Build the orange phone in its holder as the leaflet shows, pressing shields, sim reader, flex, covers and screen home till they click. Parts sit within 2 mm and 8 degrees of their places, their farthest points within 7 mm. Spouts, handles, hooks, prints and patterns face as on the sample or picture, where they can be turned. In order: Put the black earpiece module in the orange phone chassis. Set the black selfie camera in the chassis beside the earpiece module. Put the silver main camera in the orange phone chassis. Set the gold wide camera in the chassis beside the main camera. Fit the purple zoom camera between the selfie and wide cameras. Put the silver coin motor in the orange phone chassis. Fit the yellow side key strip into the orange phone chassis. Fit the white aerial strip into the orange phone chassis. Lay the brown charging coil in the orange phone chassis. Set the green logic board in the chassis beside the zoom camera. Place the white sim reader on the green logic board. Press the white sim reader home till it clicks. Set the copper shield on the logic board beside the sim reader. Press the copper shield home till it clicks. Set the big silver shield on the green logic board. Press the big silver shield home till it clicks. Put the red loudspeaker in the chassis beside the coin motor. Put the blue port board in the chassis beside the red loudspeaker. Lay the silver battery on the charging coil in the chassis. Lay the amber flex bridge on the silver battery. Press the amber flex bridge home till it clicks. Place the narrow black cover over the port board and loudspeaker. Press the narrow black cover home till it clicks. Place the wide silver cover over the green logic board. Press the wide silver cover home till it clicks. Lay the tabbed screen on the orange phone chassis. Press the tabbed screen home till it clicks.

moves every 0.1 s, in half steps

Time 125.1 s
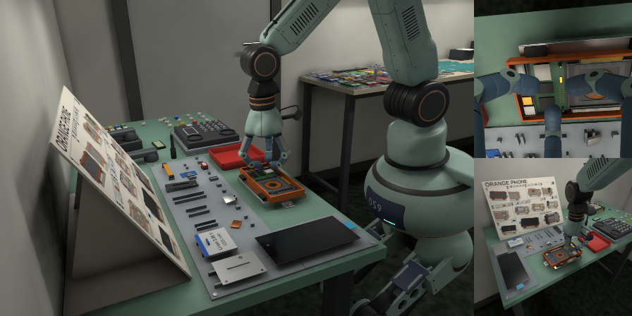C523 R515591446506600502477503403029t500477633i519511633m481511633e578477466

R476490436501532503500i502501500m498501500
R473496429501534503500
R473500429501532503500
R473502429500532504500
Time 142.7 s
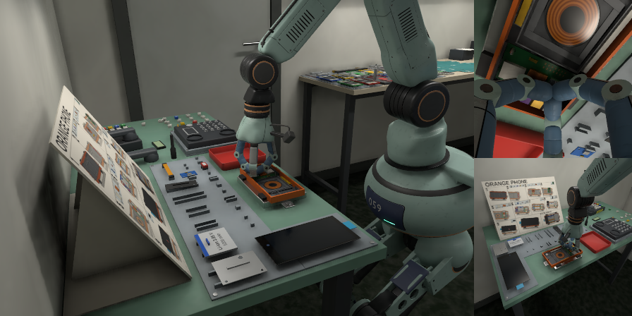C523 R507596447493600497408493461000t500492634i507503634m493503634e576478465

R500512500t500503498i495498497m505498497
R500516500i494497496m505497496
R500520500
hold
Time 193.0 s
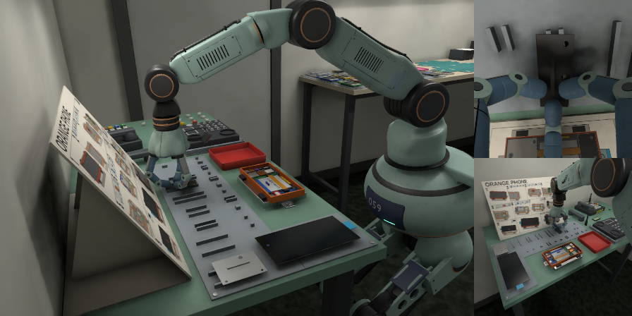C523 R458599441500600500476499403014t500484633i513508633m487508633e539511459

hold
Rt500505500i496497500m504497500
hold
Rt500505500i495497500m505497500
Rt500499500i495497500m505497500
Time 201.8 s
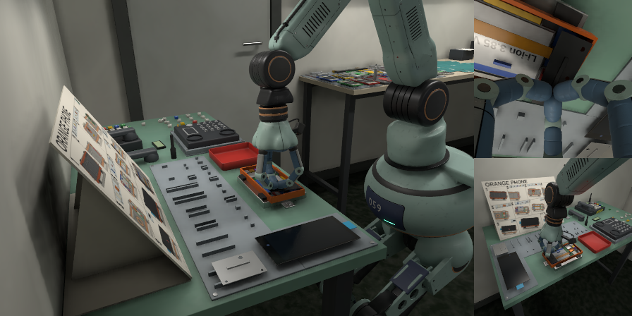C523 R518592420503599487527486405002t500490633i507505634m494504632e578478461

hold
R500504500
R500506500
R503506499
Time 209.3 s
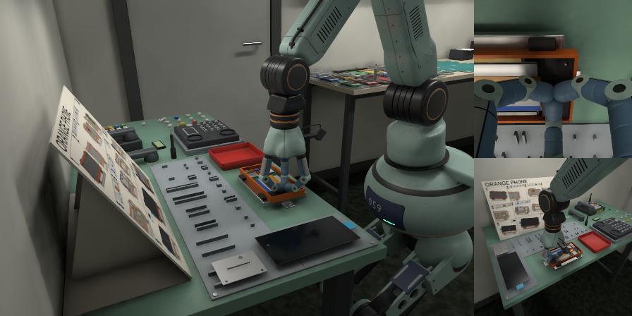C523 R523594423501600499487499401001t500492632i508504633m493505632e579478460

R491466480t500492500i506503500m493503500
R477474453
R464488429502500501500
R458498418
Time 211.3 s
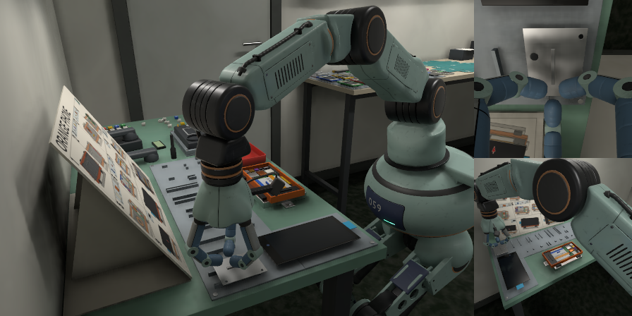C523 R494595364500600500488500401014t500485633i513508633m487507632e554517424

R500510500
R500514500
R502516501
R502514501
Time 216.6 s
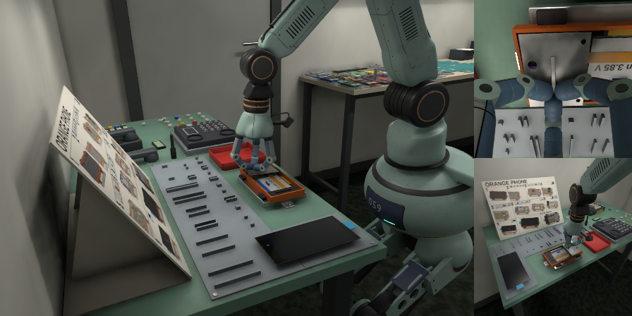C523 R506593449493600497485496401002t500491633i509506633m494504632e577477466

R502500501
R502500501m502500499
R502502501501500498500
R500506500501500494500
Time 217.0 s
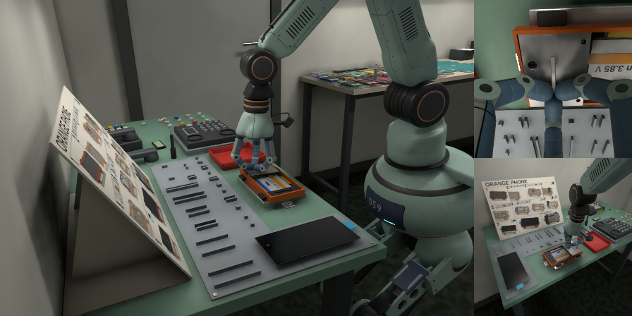C523 R507594449494600497485496401002t500491633i509506633m493504632e577477466

R500508500502500492500
R500508500503500495500m503500498
R500504500502500497500i497495497
hold
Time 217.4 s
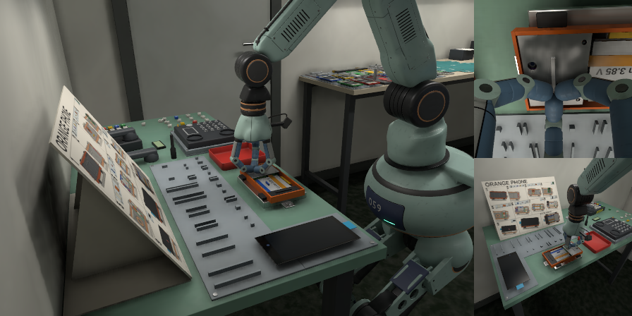C523 R507595449498600499484498401002t500491633i509506633m494505632e574479465

Ri497496497m502500498
hold
Rt500502499i498497498m501500499
Rt500501500i499499500
Rt500499500i501501500m499500500
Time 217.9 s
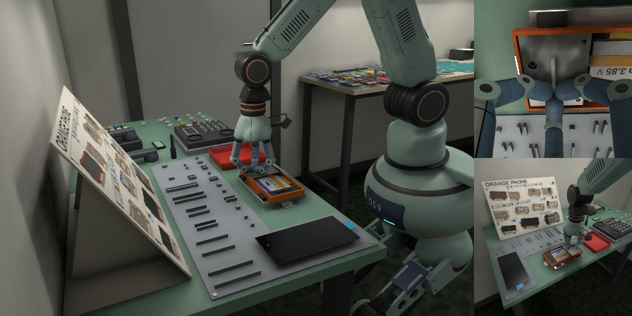C523 R507595449498600499485499401003t500491633i509506633m494505632e574479465

Rt500496500i503502500m497501500
Rt500495500i505502500m495502501
Rt500496500i503501500
hold
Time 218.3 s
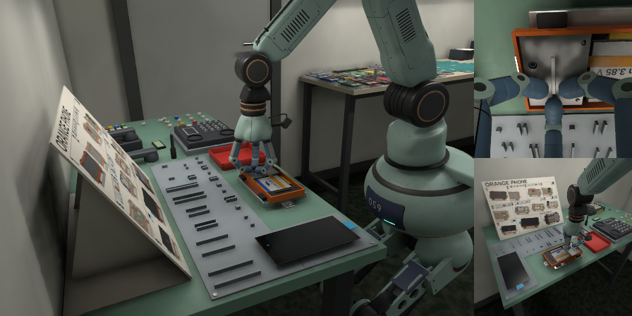C523 R507595449498600499485499401011t500486633i513508633m490507633e574479465

Rm498500500
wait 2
R510492504t500506499i495497499m504497500
R517486506501498498500
R521492508501494498500t500505500i495497500m505498500
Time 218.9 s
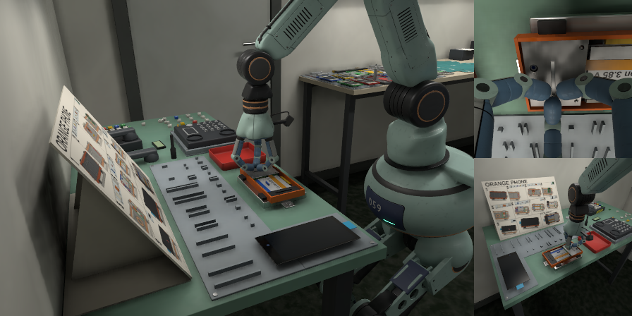C523 R508594449498600499485499401007t500489633i511506633m490506633e576478466

R521504508501494498500t500504500i496497500m505498500
R514510504t500505500i496497500m505498500
R504510500t500502499i497498498m503498498
R500510500t500503498i495497497m504497497
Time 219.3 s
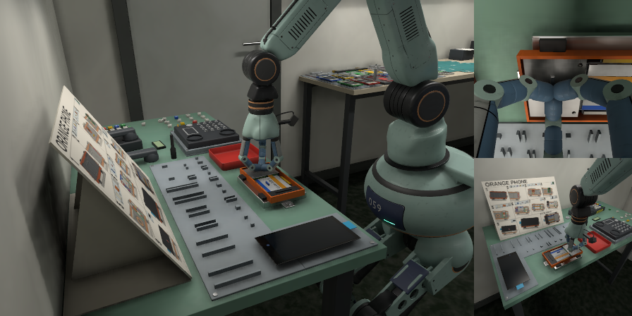C523 R512595450499600499488499401000t500493633i507504634m493504634e578477466

R500514500t500503498m504497497
R500516500
R500520500
R500526500
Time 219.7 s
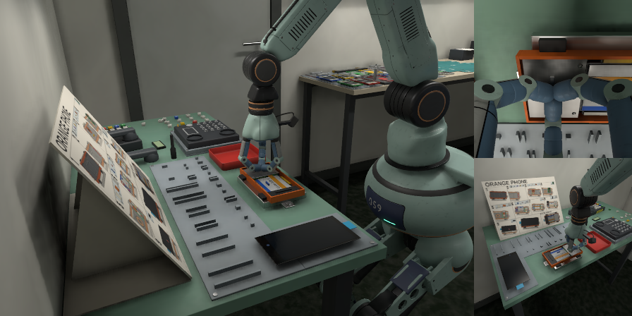C523 R511595450499600499488499401000t500493632i508504633m494504633e577477466

R500528500
R502526501
hold
hold
R502508501t500500501i497499500m502499500
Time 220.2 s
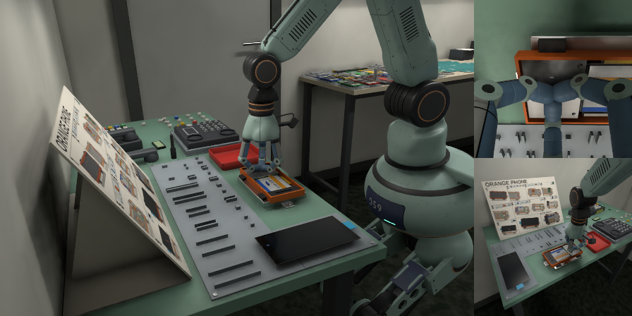C523 R511595450498600499488499401000t500494631i507503632m493504632e577477466

R502492501t500490502i506505501m493504501
R501476498499498497500t500479501i517510501m483510501
R502462489500496500500t500477501i519511500m481511500
R507464465500492500500t500485501
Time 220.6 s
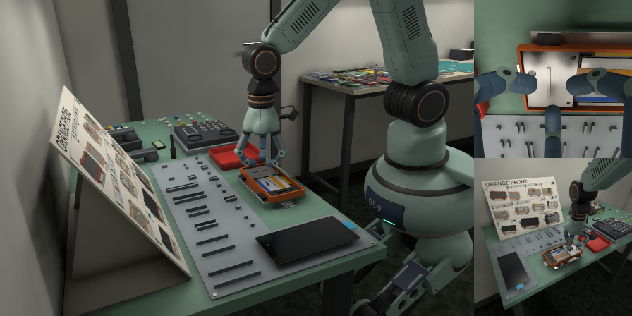C523 R512590448499600499490499401037t500472633i522513633m478513633e580476467

R515474437500486500500
R521486419500484500500t500498499i503502500m497502500
R524496411500482500500t500500499
R525500410500484500500
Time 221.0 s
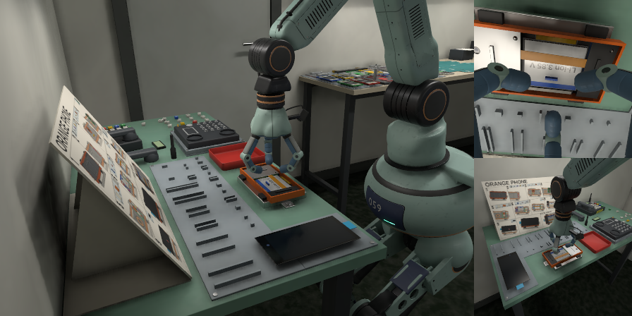C523 R516587433499600500501500400047t500468633i527515633m473516633e582476464

R523500409498484499500
R523500409498482499500
R524502411498482499500
R523500409498484499500
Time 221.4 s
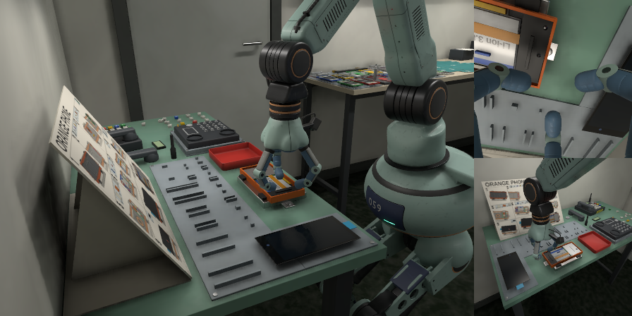C523 R522587410500600500515500401047t500468633i527516633m473516633e580478458

R523500409500484500500
R524500411500484500500
R524500411498484499500
R522500415498484499500
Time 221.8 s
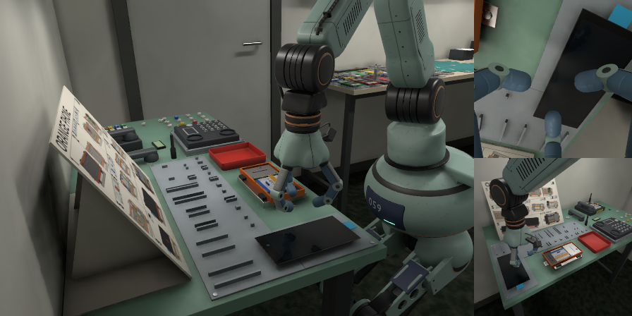C523 R527587391500600500527500404047t500468633i527516633m473516633e577482449

R520500421498482499500
R517500438497482501500
R512500458499484502500
R505500480
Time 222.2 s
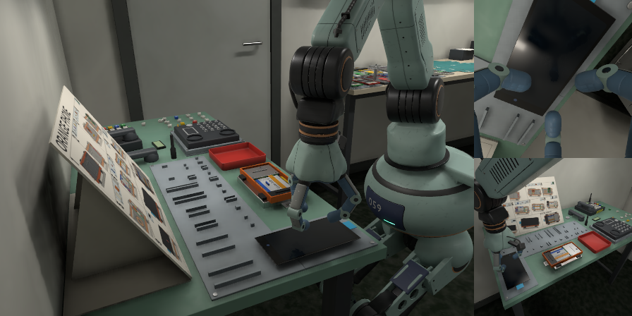C523 R531587379499600500539501408047t500469633i527516633m473516633e576485442

R501500494498498499500
hold
hold
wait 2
Rt500498502i502501502m498501502
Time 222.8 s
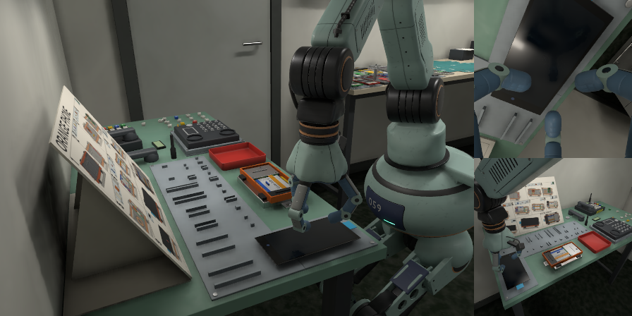C523 R531587378500600500539500408047t500468633i527516633m473516633e576485442

Rt500488509i511506509m489506509
Rt500471514i527516515m473515515
Rt500460511i535520511m465520511
Rt500465504i531518504m469518504
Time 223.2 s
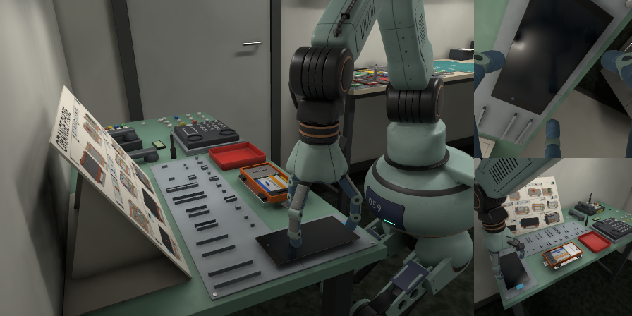C523 R531587378500600500539500408105t500440648i553530648m448530648e576485442

Rt500478499
Rm492505499
Rt500497499i502501499
hold
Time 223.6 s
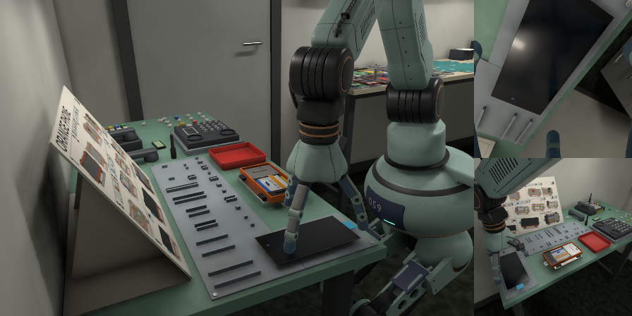C523 R531587378500600500539500408142t500418647i570541647m429541647e576485442

R500504500t500508500i496498500m504497500
R500510500t500506500
R500514500t500505500i496498500
R500516500t500503500i497498500m503499500
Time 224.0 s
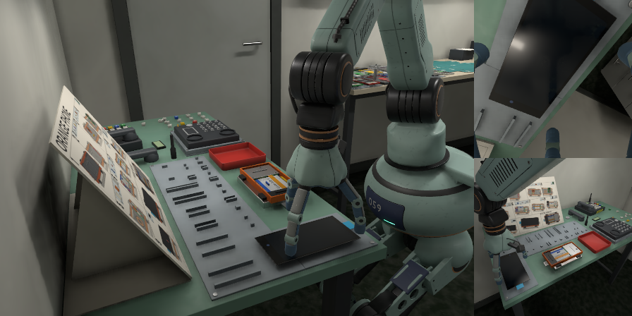C523 R531589378500600499539500408137t500425647i566538647m433538647e576486441

R499516502i497498500m504498500
R499516502t500502500i497498500
R500516500i497498501m502499501
R502516501t500509502i487493503m512493503
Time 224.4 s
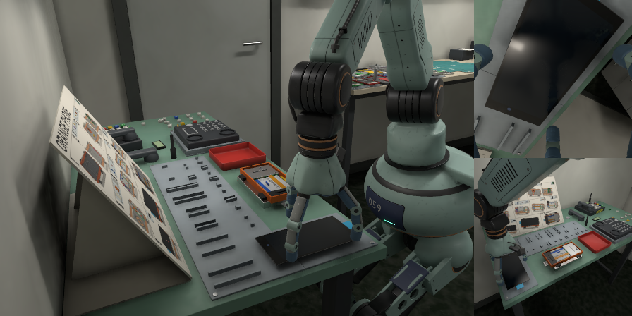C523 R530593379500600500539500408127t500428647i561535648m437536648e575487440

R502516501t500502501i495497501m505497501
R500516500t500510501i485492501m515491501
R500516500t500496498i507504497m494504497
R500514500
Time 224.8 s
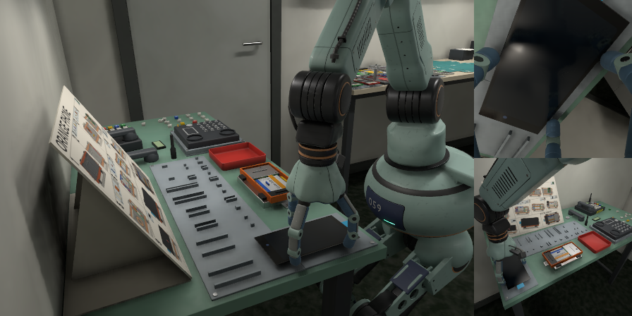C523 R531596379500600500539500408115t500432647i555532648m444532648e574488439

R500510500t500493498i512506497m489506497
Rt500497500i505503499m495502499
Rt500499500i502501500m499501500
hold
hold
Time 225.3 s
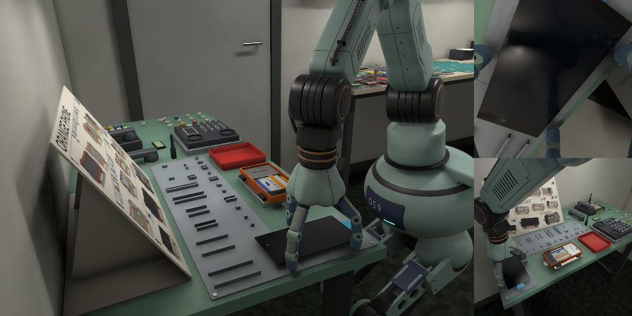C523 R530597379500600500539500408129t500428646i563537646m438536647e573488439

R499502502
hold
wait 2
Rt500512500i489494500m510494500
hold
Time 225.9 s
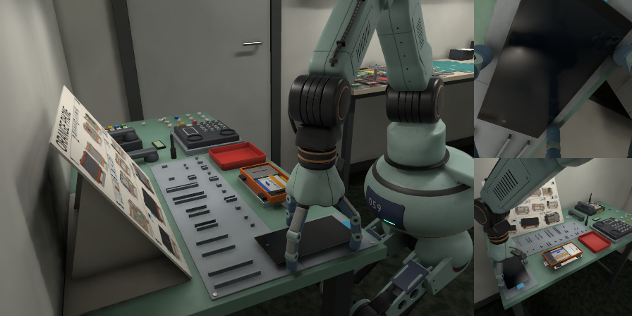C523 R530597379500600500539500408123t500431647i560535647m440535647e573488439

Rt500503500i499499500m501499500
Rt500501501i498498501m502498501
Rt500506501i494495502m507495502
Ri492495502
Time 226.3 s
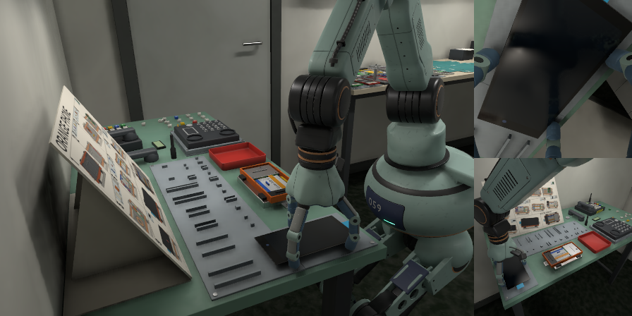C523 R530597379500600500539500408112t500435647i555532647m446532647e573488439

Rt500509500i491494500m509494500
Rt500509500i492494500m508494500
hold
hold
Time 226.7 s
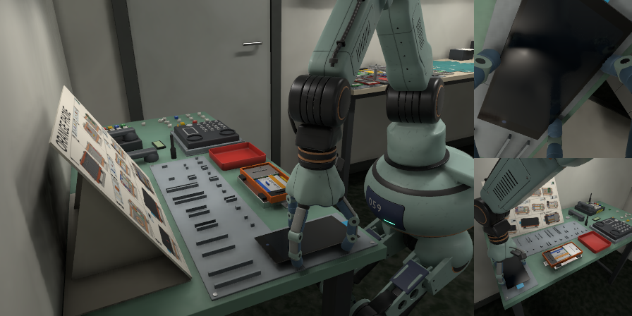C523 R530597379500600500539500408104t500436647i549531648m452531648e573488439

R499500502
hold
hold
R499500502
hold
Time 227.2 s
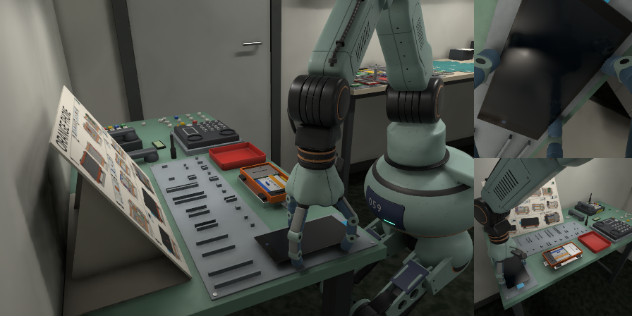C523 R530597379500600500539500408103t500436647i548531648m452531648e573488439

hold
hold
R499482502
R498462508500506500500
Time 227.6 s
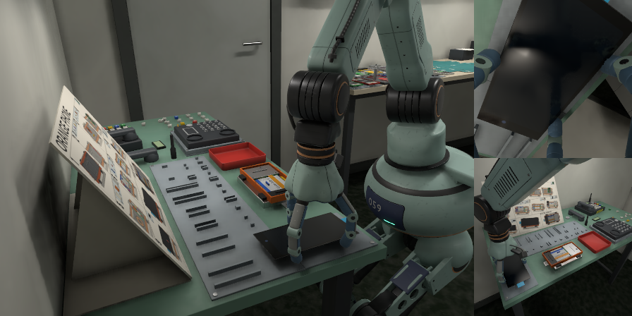C523 R530595380500600499539500408103t500436647i548531648m452531648e574488440

R493458526500524500500
R485462547500542500500
R480478563500552500500
R479492569500552500500
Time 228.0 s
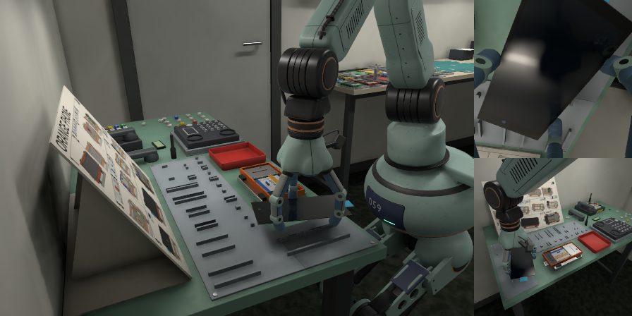C523 R527588389500600499512499401103t500436647i548531648m452531648e576483447

R478498571500552500500
R475500571500552500500
R477500573501552498500
R478500571503552499500
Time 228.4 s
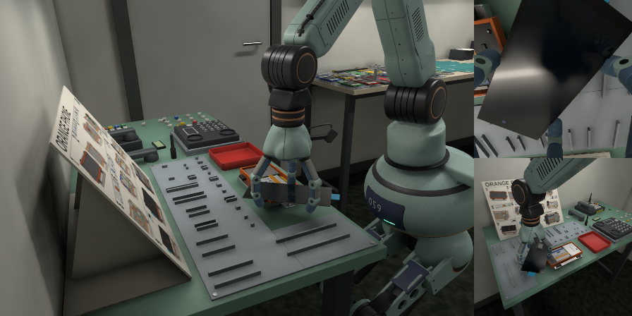C523 R522588404500600499473499404103t500436647i548531648m452531648e577480454

R478500571502552501500
R478500571500552500500
R479500569500550500500
R478500571502550501500
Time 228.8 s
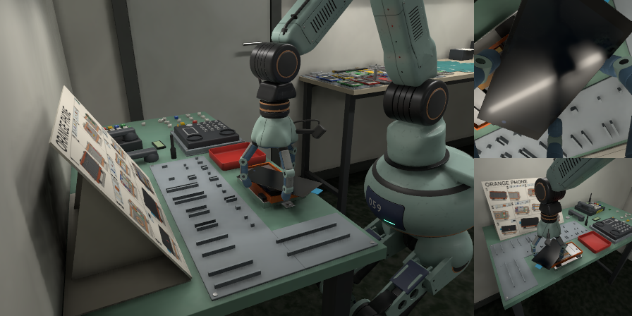C523 R517588420500600499437499422103t500436647i548531648m452531648e579478460

R478500571502552501500
R478502566500552500500
R483508551500546500500
R490514531500538500500
